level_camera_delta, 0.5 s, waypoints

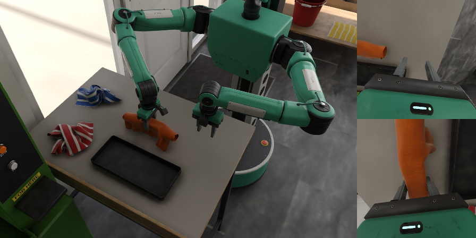R -126 1069 923, 0 100 1, -50 1 -87, 49. L 112 981 808, 0 100 0, 86 0 -50, 50. Base. Camera 1941, 0 75 66, 100 0 0

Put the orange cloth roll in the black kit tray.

R497488488499501500496 L500500500
